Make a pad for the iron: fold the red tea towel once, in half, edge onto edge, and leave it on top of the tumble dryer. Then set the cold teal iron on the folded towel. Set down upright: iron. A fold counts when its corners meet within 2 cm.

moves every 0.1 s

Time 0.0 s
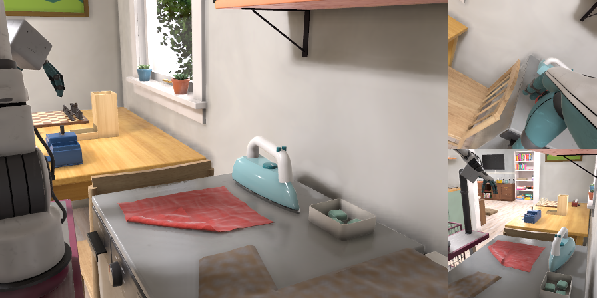C516 R380541526500600500593500537096t515488623i521606624m504606625r487607622e401458436

R499499499
Rm500498500
Ri498500500m500481499r500489501
R499499500i496500500m500456485r500458494
Ri495500500m502445462r502437467
Rm502459456r503449447
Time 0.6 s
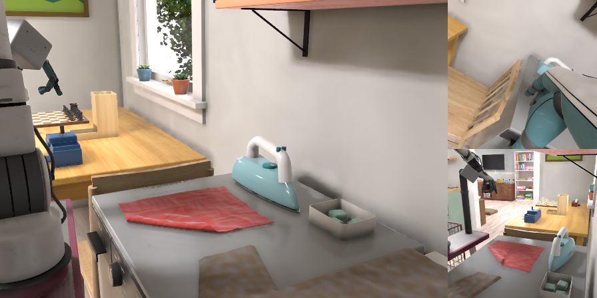C516 R380541526500600500593500537076t515488623i517605624m505553600r488551603e401458436

Ri498500500m502482469r502477457
Rr501496479
Rm500499493r500499493
Rt500501500i500499500r500500495
R506500503t500512501i500489501
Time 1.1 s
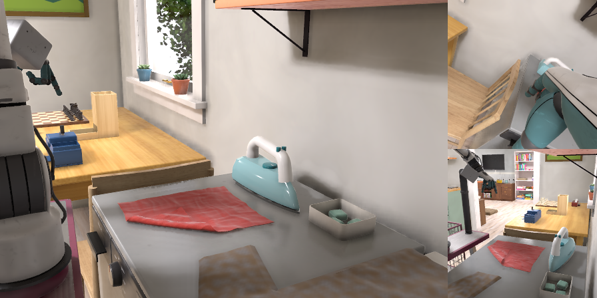C516 R380541526500600500593500537070t515489623i516604624m506544575r490540567e401458436

R517501509t500514501i500488501r500501498
R530504515t500515501i500485501
R540506519500499500500t500513500i500486500
R545509514500496500500t500513500i500487500
R549514505499492501500t500513500i500488500
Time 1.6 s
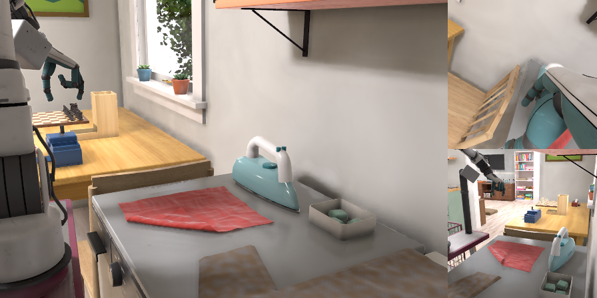C516 R399545534499600499591501541036t515511624i516581625m506543575r490540566e404458437

R547518494499488502500t500512500i500488500
R545520486499485503500t500510500i500489500
R545522481499483503500t500508500i500495500
R543522480498483503500t500502500i499496500
R543522480498483503500t500503500i499498500
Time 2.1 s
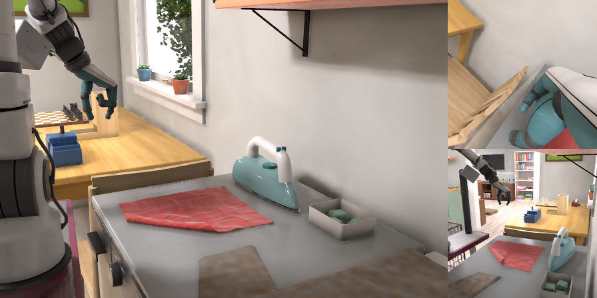C516 R423556526495600495576507564018t515523624i515570625m506543575r490540566e412456426

R543522481498484502500t500503499i500494499m500500499
R544522481498484502500t501513497i502486497m500500497r500500497
R543522481497483502500t500501500i500501500m500501500r501500500
R540521482497484502500i499505501m500500501r500500501
R536519484497486502500
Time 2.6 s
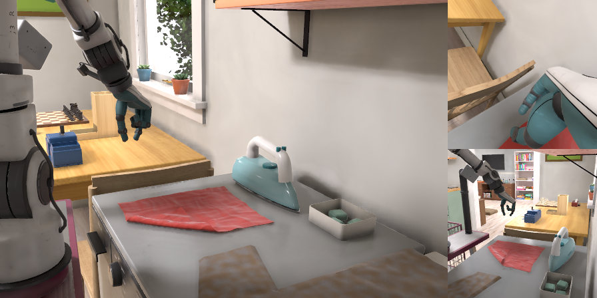C516 R445568516492599489554514583013t515527624i515567625m506544574r490540566e416456423

R534518486498487501500
R531516487498487500500
R531516486498487500500t500499500
R532516486497487501500
R533517485497487501500
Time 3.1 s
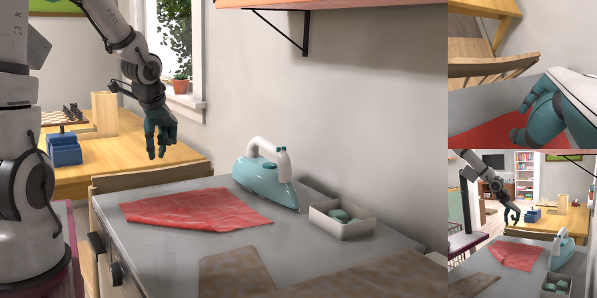C516 R462577509493598483535518592015t515526624i515568625m506543574r490540566e420457431

R535519485497486501500
R538520483497484500500
R538520483497484500500
R533517485498486500500e531509514
R525514489498489500500e527508511
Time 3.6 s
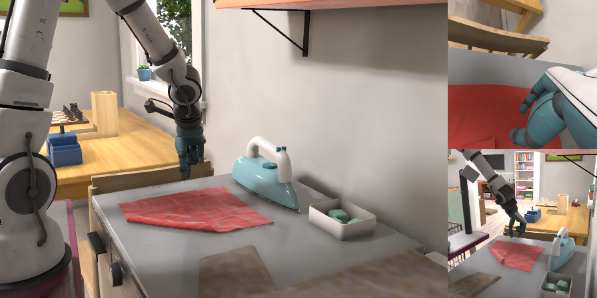C516 R481588500498597477511523597015t515525624i515568625m506543574r490540566e434460441

R514507493498494500500
R504502498499498500500
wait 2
R499498500
hold
R497501498499500500500t500502500i500497500
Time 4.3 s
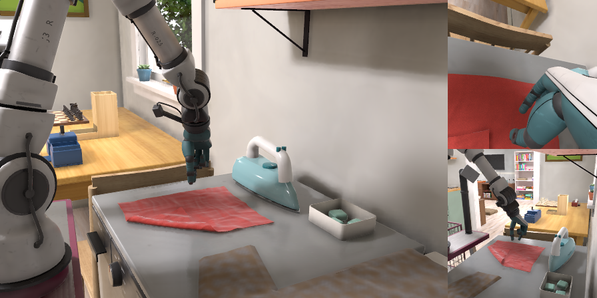C516 R483589499498597476507524597015t515525624i515568625m506543574r490540566e438462442

R491507493496501500500t501507499i501493499m500500498r500500498
R486514488494502500500t500501500i500499500m500501500r500500499
R484519486493502501500m500500501r500500501
R487521488494502501500m500500501r500500501
R492520492496501500500
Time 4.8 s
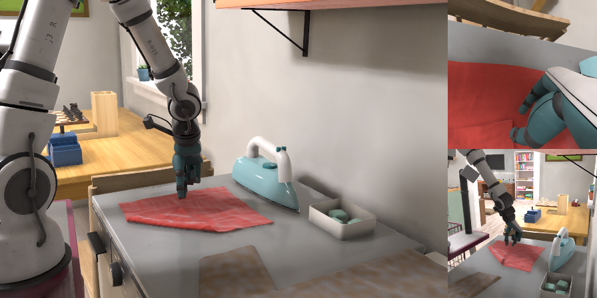C516 R477598493496594466510534594013t515527624i515567625m506543574r490540566e438463446

R497514496
hold
hold
hold
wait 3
R498498501
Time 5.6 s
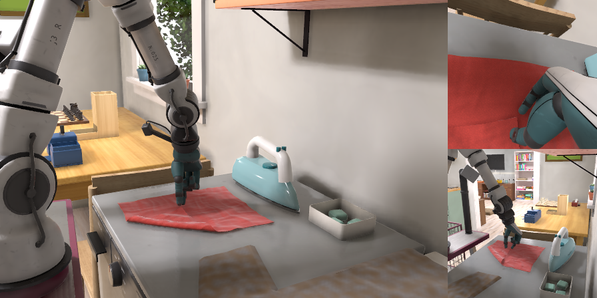C516 R477601492497594466510534593013t515527624i515567625m506543574r490540566e440464448

hold
R499498500
hold
hold
hold
R499501500
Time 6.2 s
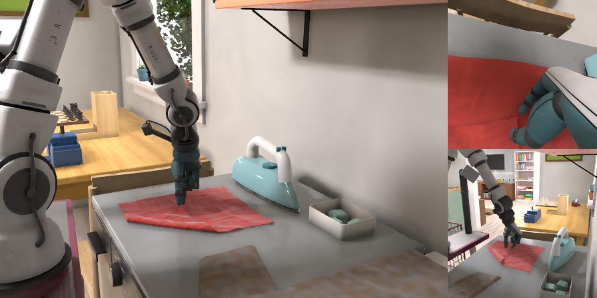C516 R477601493497594466510534593013t515527624i515567625m506543574r490540566e440464448

R499503500
R499504500
R499504500
R499505500
R498505500
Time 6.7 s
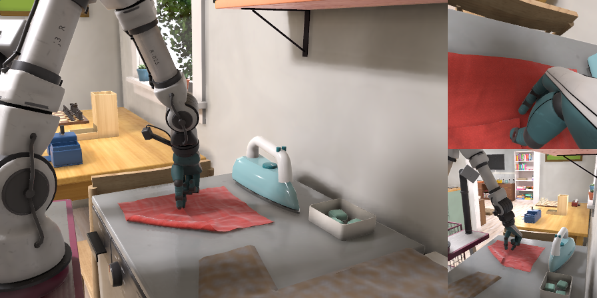C516 R477604493497594466510534593013t515527624i515567625m506543574r490540566e442465449

R499505500
R499499500
R499498499i499502500
Ri499502500
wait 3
Rt500501500
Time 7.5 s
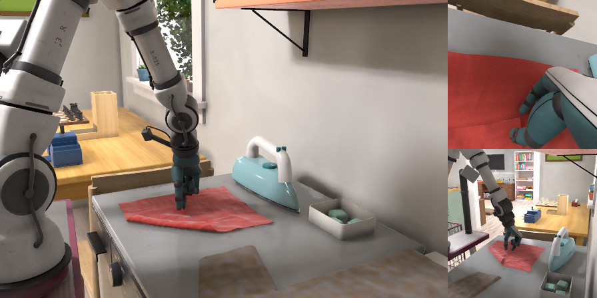C516 R477604493497594466510534593013t515527624i515567625m506543574r490540566e443465449

R500498498t500505500i500496500
R500498495
R499499493500501500500t500504500i500496500
R497499493t500504500i501496500
R497500493i501496500
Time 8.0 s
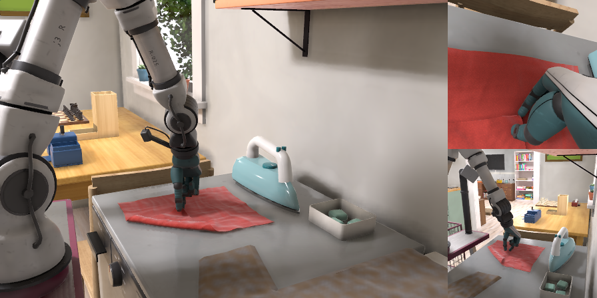C516 R476604490496594466511534593005t515533624i516562625m506543574r490540566e443465447

R497500492t500504500i501496500
R497500493t500504500i500496500
R497500495t500504500i500496500
Rt500504500i500496500
R499499500t499504500i500496500
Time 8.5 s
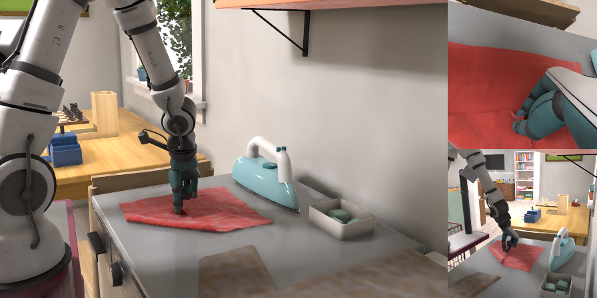C516 R476604487496594466511534593000t515538624i516556625m506543574r490540566e443464446

R499499502t499504500i500495500
Rt500504500i501495500
Rt500506500i501494499
Rt500507499i501493498
Rt500506499i500496499
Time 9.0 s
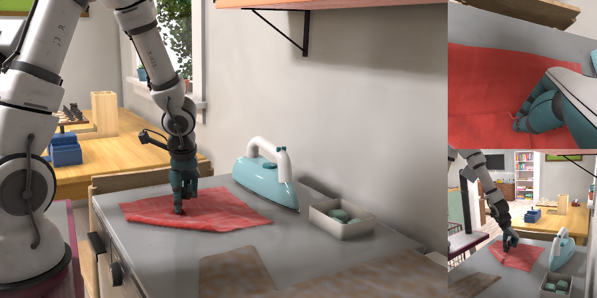C516 R476604488496594466511534593000t515540626i516555627m506543574r490540566e443464446

Rt502519492i504479492m500500499r500500498
Rt504534482i507464481m500500497r500500497
Rt507545472i511455470r500500497
Ri510457470m500500497r500500497
Rm500500497r500500497
Rm500500497r500500497
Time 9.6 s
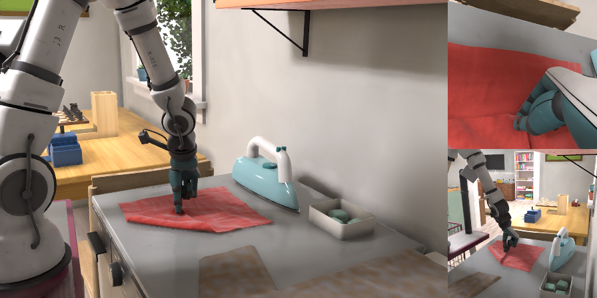C516 R476604488496594466511534593000t515542624i516554626m506543570r490540562e443464446

Rm500500497r500500497
Rm500500497r500501497
Rm500500497r500501497
Rm500500497
R499494498500500501500m500500497r500501498
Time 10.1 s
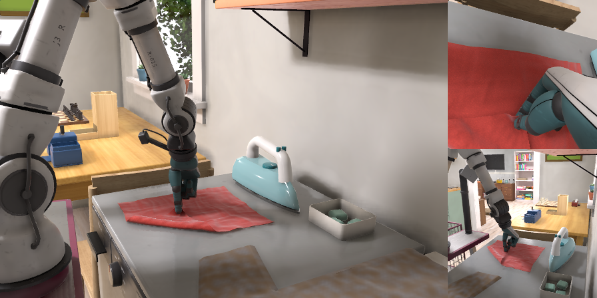C516 R476604488496594466511534593000t515543624i516554626m506544566r490541557e443464446

R498486495500501503500m500501498
R498477491501502505500r500501499
R496470486501502507500m500501499
R496470481501502509500r500501500
R495474476501502511500
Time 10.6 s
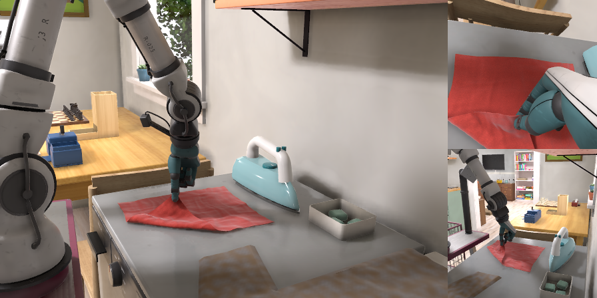C516 R474593482486593467510534594000t515543624i516554626m506545563r490543556e436460438

R494480471502502512500
R493487468502502512500
R493495467502501512500
R493502466502501512500
R493509467502501511500
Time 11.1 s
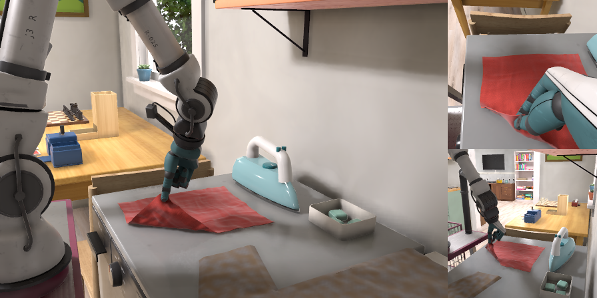C516 R471588466466590472505532595000t514543624i516553626m506545563r490543556e437459431

R492515469501500511500
R493520471501500511500
R494525473501501510500
R495525479501501507500e536515511
R496523485501501505500e531515511
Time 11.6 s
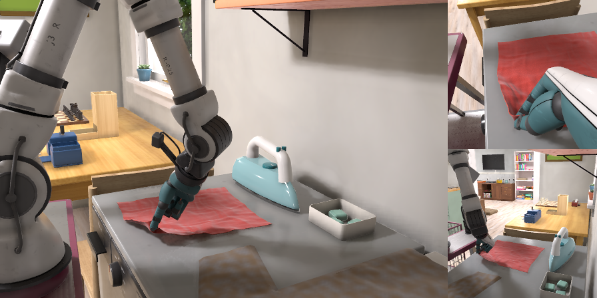C516 R467599452450583475501530596000t514543624i517553626m506545563r490543556e453465434

R497515492
hold
hold
hold
R499499499t507538478i509460475m500500501
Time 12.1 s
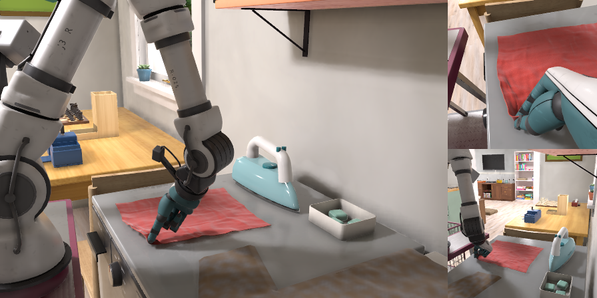C516 R466603450448582475501529596000t514543624i517553626m506545563r490543556e458467436

R499499497t503518490i504479489m500499505r500498504
R499498495t502494498i500504498m500499509r500497507
R499498495t501485500i499513499m500501508r500499506
R499498494t501484501i498515500m500500502r500499506
R499498493m500500502
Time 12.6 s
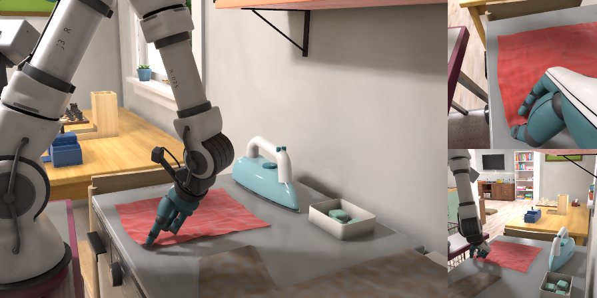C516 R467603447448582476501529596012t515528624i515565625m506544571r490541564e459467435

R499498494t500496500i499504500r500499503
R499496496t500496500i500504500m500500502
R501487499500498499500i500503500m500500502
R504478502501496497500
R511475506504492494500t500499500
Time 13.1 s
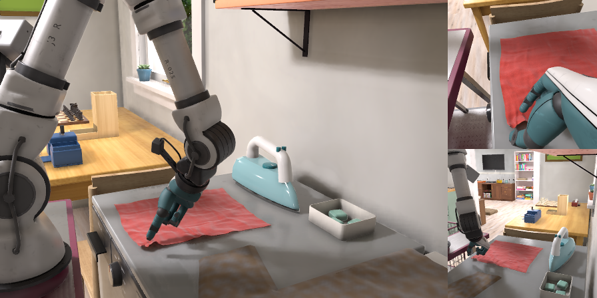C516 R468597446452584475498528596019t515523624i515570625m506544574r490540566e454465432

R518479509506489491500
R523486512508488489500
R526491513509487488500
R526495513509487488500
R526496513510487488500
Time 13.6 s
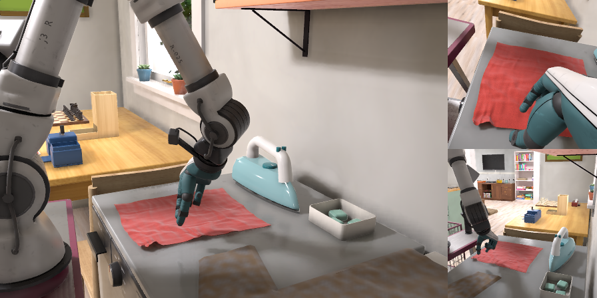C516 R482593452475595479480516597019t515523624i515571625m506544574r490540566e449463430

R526496513511487488500
R526495512511487489500
R525496511511489490500
R525496510511490490500
R520497509510491492500
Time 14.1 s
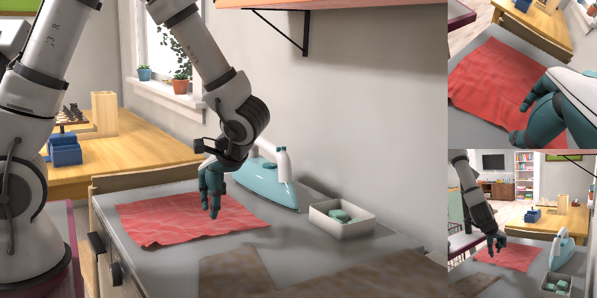C516 R495591458494600494463504593019t515523624i515571625m506544574r490540566e454464429

R514497507507494494500
R507498504504497497500
hold
hold
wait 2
R491506506
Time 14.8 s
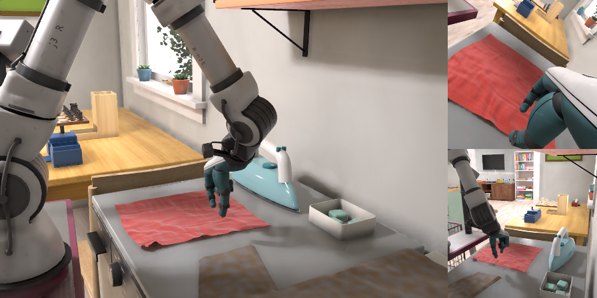C516 R500591460500600501458499591019t515523624i515571625m506544574r490540566e456465428

R484514511
R481522514e508506512
R481525513
R487523508500499500500
R495517503
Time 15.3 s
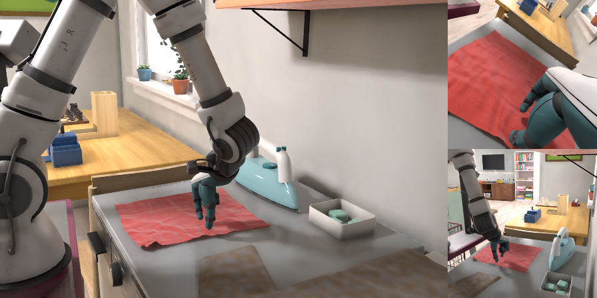C516 R492602466499600500458499591019t515523624i515571625m506544574r490540566e461468433

R499510500
hold
hold
hold
R499500500
R499502500
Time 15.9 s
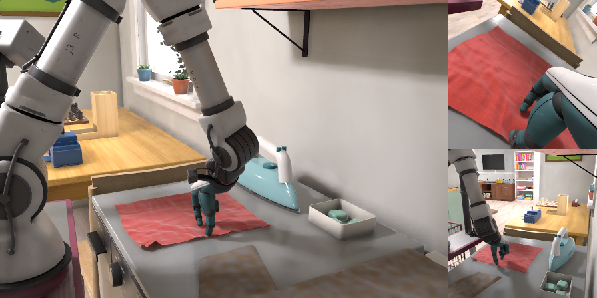C516 R492605465499600501457499590019t515523624i515571625m506544574r490540566e464470434

R498504501
R498504501
R499498500
R499498500
hold
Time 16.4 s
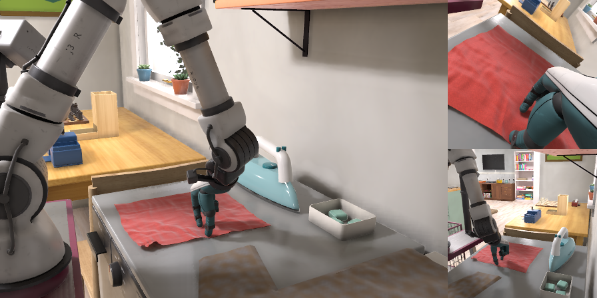C516 R492605465499600500457499590019t515523624i515570625m506544574r490540566e464470434

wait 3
R499501501
R499502501500501499500t501501500
hold
Rt501503500i500497500
Rt501508499i501492499m500500498r500501498
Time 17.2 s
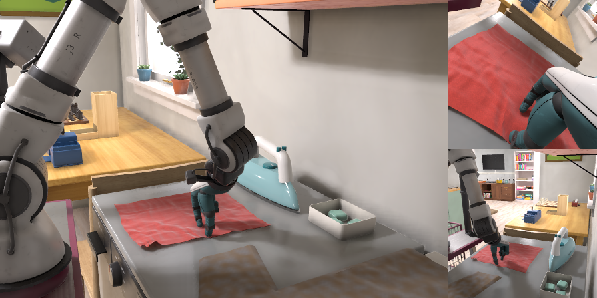C516 R492605466500600500458500591019t515523624i515570625m506544574r490540566e464470434

Rt501513497i501487497m500500497r500500497
Rt501511498i501489498m500500497
Rt500505499i500496499m500500497r500500497
Rm500500497r500500497
R498500501t501512497i502488496m500500497
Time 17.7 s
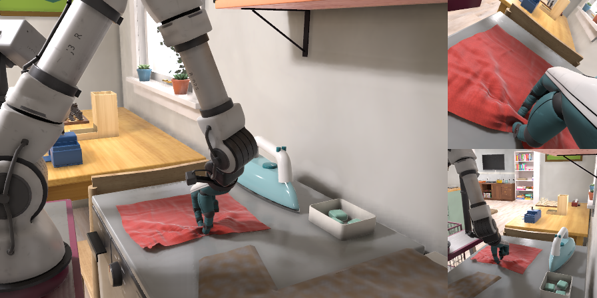C516 R492606466500600500458500591002t515534622i516559623m506544569r490540562e464470434

R498500502t503526489i504475488m500500497r500501497
R498500503t504533483i506469482m500500497
R498499503i505471483m500500497r500501497
R497499503t505530483i505470482m500500497
R497500504t505531483r500501498
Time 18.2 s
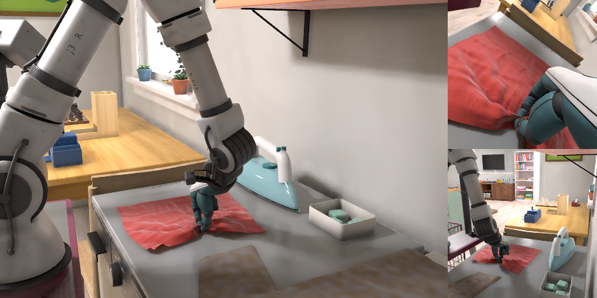C516 R491606467500600500458500591000t515541621i517554622m507544565r490541558e464470434

R497500504i506469481m500501498
R498500503t506532482i507468480r500501499
R498501503t506533482i507467480r500501499
R498501503
R498501503t506534481i507467479
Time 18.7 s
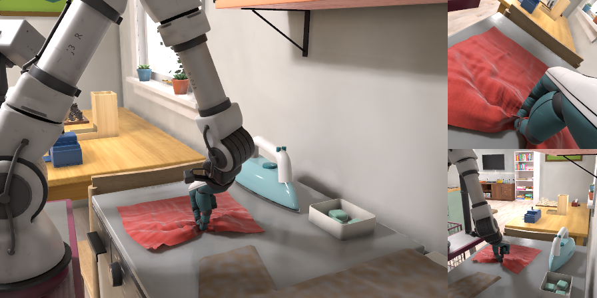C516 R491606468500600501458500591000t515541621i517554623m507545563r490543556e464470434

R497501504i507466478
R497501504t506535480
R497501503
R498501502i507466478
hold
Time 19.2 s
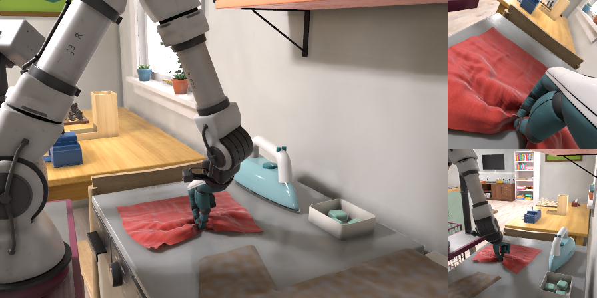C516 R490606469500600501458499591000t515541622i517554623m507545563r490543556e463470435

Ri507465478
hold
R498495502
R497487504
R495476509t506536479i507465477
R493469513
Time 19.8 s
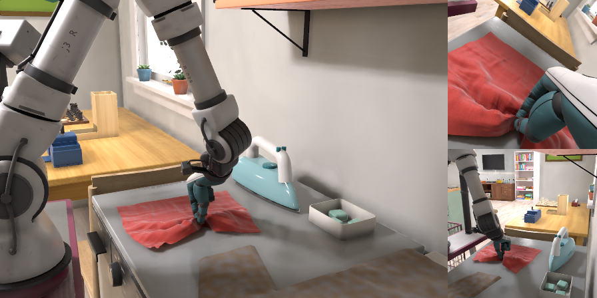C516 R489601471500600500458500591000t515541622i517554624m507545563r490543556e459467434

R490469519
R488472525
R485480530
R483487535
R482496536
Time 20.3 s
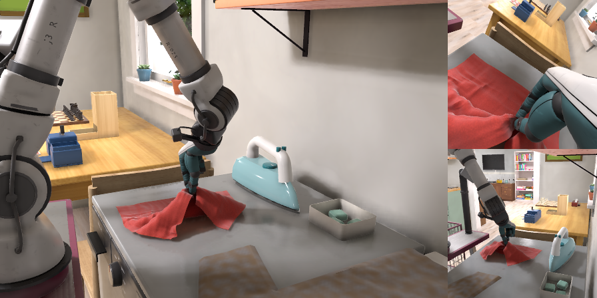C516 R483589485500600500458500591000t515541622i517554624m507545563r490543556e447462434

R482503536
R484507531
R487507526
R491505517
hold
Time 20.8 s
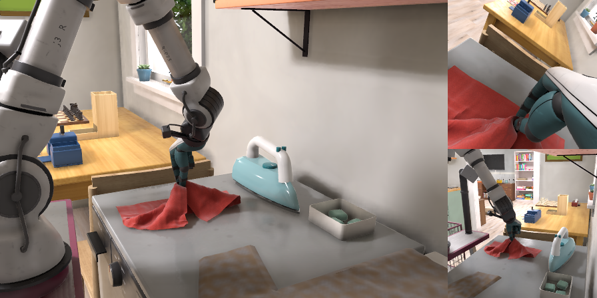C516 R476592499500600500458500591000t515541622i517554624m507545563r490543556e448464440

hold
hold
hold
hold
R499509499500501500500
R498520497500503500500
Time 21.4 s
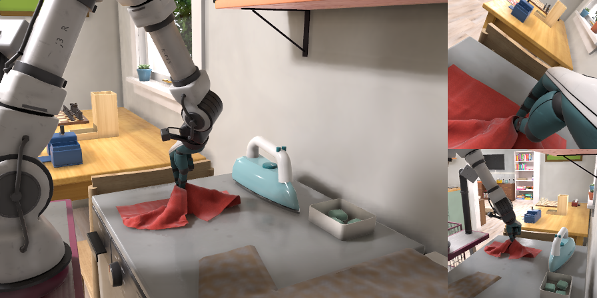C516 R476595499500600500459500591000t515541622i517554624m507545563r490543556e449465440

R498525497e517510513
R499521498t506535480
R499513500t504525487i505474485m500500502r500499502
Rt502505498i501494497m500499504r500499505
Rt500489502i498509501m500497508r500496508
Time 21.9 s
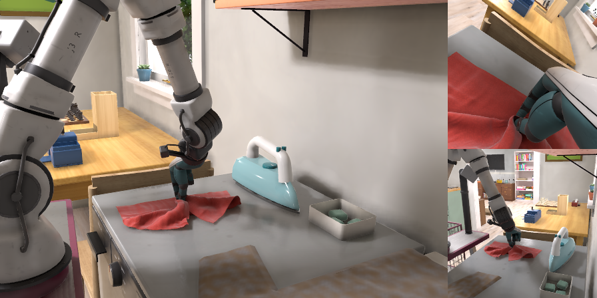C516 R476603499500600500461500592000t514541622i517555624m507544566r490542559e455468445

Rt501486502i498512501m500499509r500498507
Rt501485503i498513502r500499505
Rt500493501i499506501
Rt500499500i500501500m499500502
Ri500498500r500500501
hold
Ri500499500
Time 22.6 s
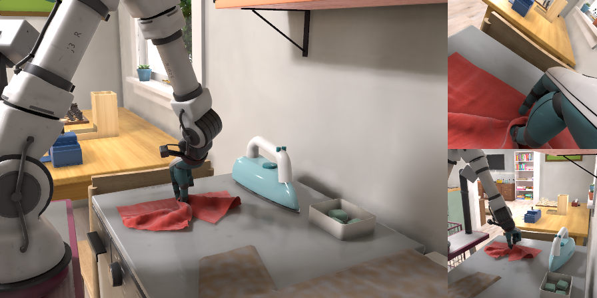C516 R476603499500600500460500592011t515528624i515565625m506543575r490540566e455468445

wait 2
R497499504502500501500t500503499i500496499
R495499509504500502500t501515496i502485495m500500498r500500498
R495500512506501502500t500505499i500495499m500500499r500500499
R494500512506500502500t501516495i502485495m500500498r500500498
R493500512506500503500t500497501i500504502m500500501r500500501
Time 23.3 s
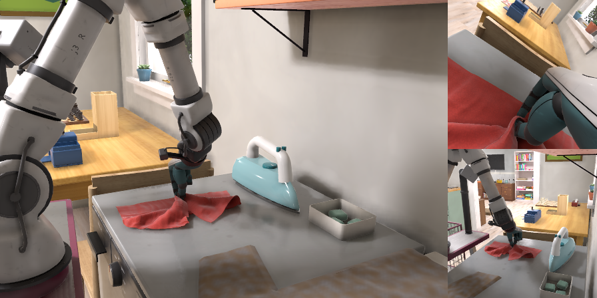C516 R474603503497600507461492592000t516538622i517555623m506543573r490540565e457470445

R494500512506500503500t501507498i501494498m500500498r500501499
R494500512506500502500t502515494i503486494m500500497r500500497
R494498511505500502500t501511496i502490496
R496490506t500505499i500495499m500500497r500500497
R499479502t500503499i499497499m500500497r500501498
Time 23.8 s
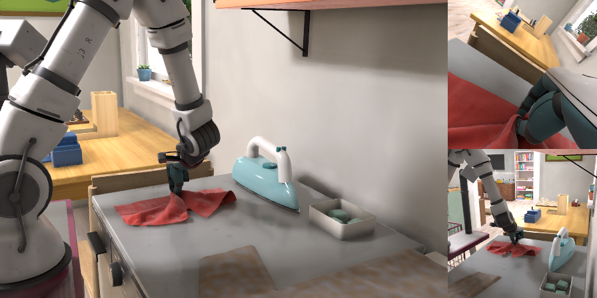C516 R471602509493599516461483591000t516540622i518554623m506543570r490540562e460471446

R505468498498500499500t499499500i499501500m500500499r500501500
R512463497495500498500t499491502i498510502m500500502r500500503
R520463495493500496500t499485502i498515502m500500505r500499505
R524468494491500496500i498514502m500500505
R522475494491500496500m500500502
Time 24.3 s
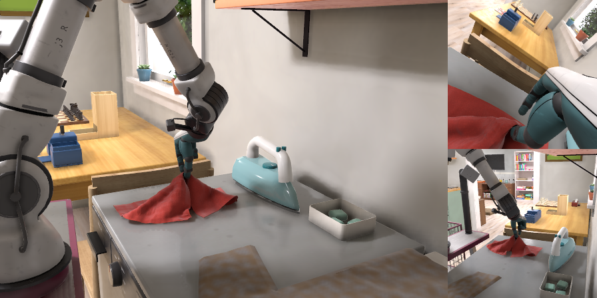C516 R479586507497600507461493592013t515527624i515567625m506543573r490540565e448464439

R516482496493500497500i500503500m500500502r500500501
R509489498
hold
Rt500499500
hold
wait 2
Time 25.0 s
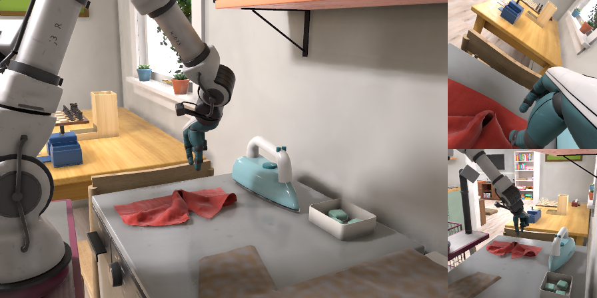C516 R484581505500600501461499592018t515523624i515570625m506543575r490540566e445463438

R499502493502496501500t500503500i500497500m500500499
R500505486504491502500t501512498i501488498m500500498r500500498
R501508479506487503500t500505499i500495499m500500499r500500499
R502509475508484504500t501514497i501487496m500500498r500500498
R503510473508483506500t500494501i499506501m500500501r500500501
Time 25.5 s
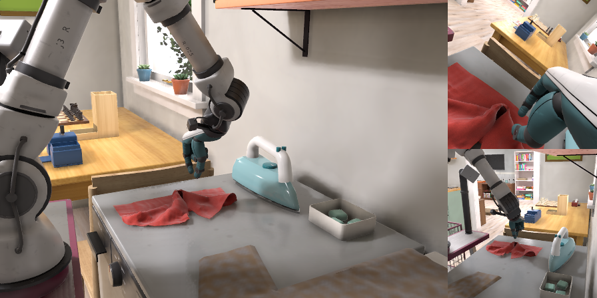C516 R485585496494599510443488582001t515535622i516559623m506543572r490540564e452465437

R503511473507483506500t500493502
R502511474506483506500
R502510473506482507500r500500501
R503510474506483507500e530518503
R503510476505484507500
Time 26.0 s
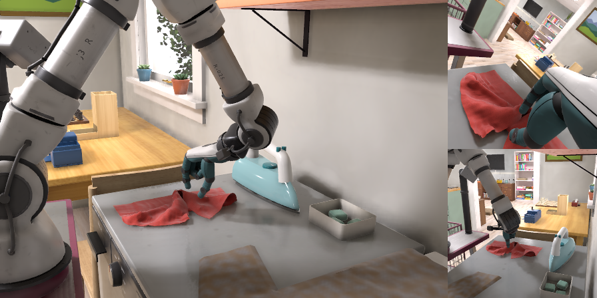C516 R486591483478596518424472559015t515525624i515568625m506543574r490540566e467472437

R502508480504486506500
R501506485503490505500
R500503492501494502500
R500501498500498501500
hold
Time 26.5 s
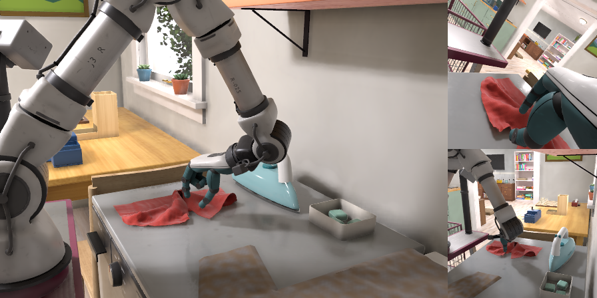C516 R487593478470594518419465548015t515525625i515568625m506543574r490540566e475478437

hold
R495502502501497501500t500502500i500501500
R492506505502494503500t500507499i500496500r500500499
R490512507502492505500t500502500i500498500r501500500
R490516507502492506500t500506499i500495499m500500499r500500499
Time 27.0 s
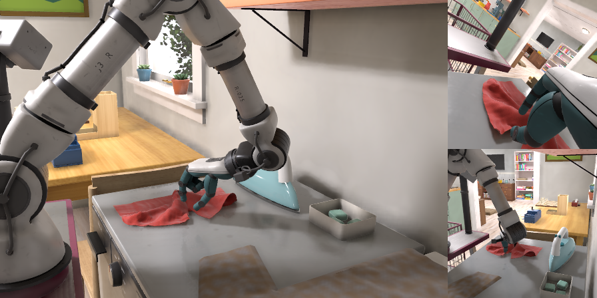C516 R484597479464592517417460540010t515529624i515566625m506543574r490540566e478481440

R492518505502494504500t500498500i500501500m500501500r500500501
R494518502t500503500i500497500
R495512501i500498501m500500501
R495505500t500503500i500497500
R494500501t500504500i500496500
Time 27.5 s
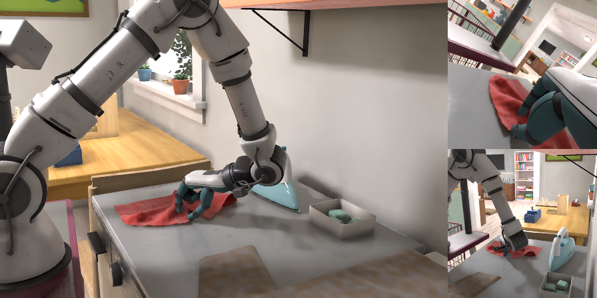C516 R481604480461590517417457536006t515532624i515563625m506543574r490540567e484487442

R493499501i500495500
R492500501t499503500
R492500501t500503500i501495500
R493500501t500503500i501495500
R496500500t500504500i501495500
